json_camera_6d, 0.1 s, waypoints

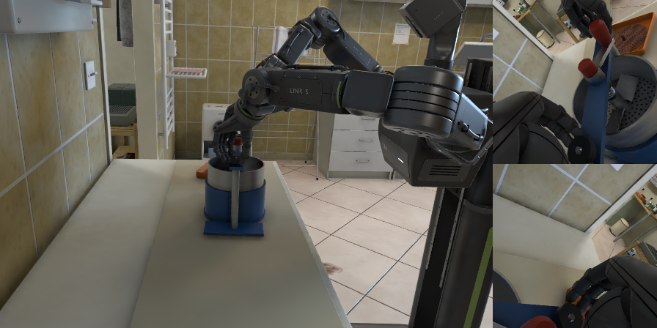R -26 -78 1088, -6 94 33, -84 -23 50, 28, tips 10 20 104, 18 61 105, 3 59 104, -10 57 103, -23 58 92. L -22 -12 899, -4 95 32, 63 27 -72, 27, tips 14 -21 104, 18 -60 105, 3 -61 105, -10 -56 102, -23 -58 92. Base. Camera 1275, 4 -95 -32
{"right": {"position": [-0.026, -0.078, 1.088], "rotation": [-0.543, 0.248, -0.803, -0.838, -0.227, 0.496], "gripper": 0.028, "thumb": [0.010, 0.020, 0.104], "index": [0.018, 0.061, 0.105], "middle": [0.003, 0.059, 0.104], "ring": [-0.010, 0.057, 0.103], "little": [-0.023, 0.058, 0.092]}, "left": {"position": [-0.022, -0.012, 0.899], "rotation": [0.772, -0.174, 0.612, 0.635, 0.269, -0.724], "gripper": 0.027, "thumb": [0.014, -0.021, 0.104], "index": [0.018, -0.060, 0.105], "middle": [0.003, -0.061, 0.105], "ring": [-0.010, -0.056, 0.102], "little": [-0.023, -0.058, 0.092]}, "base": [0.000, 0.000, 0.000]}

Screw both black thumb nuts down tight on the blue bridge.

{"right": {"position": [-0.025, -0.079, 1.089], "rotation": [0.211, 0.335, -0.918, -0.976, 0.019, -0.217], "gripper": 0.030, "thumb": [0.011, 0.019, 0.104], "index": [0.018, 0.062, 0.105], "middle": [0.003, 0.062, 0.104], "ring": [-0.010, 0.059, 0.103], "little": [-0.023, 0.060, 0.092]}, "left": {"position": [-0.021, -0.014, 0.901], "rotation": [0.095, -0.316, 0.944, 0.995, 0.068, -0.078], "gripper": 0.030, "thumb": [0.013, -0.018, 0.104], "index": [0.018, -0.061, 0.105], "middle": [0.003, -0.062, 0.105], "ring": [-0.010, -0.061, 0.102], "little": [-0.023, -0.062, 0.092]}, "base": [0.000, 0.000, 0.000]}
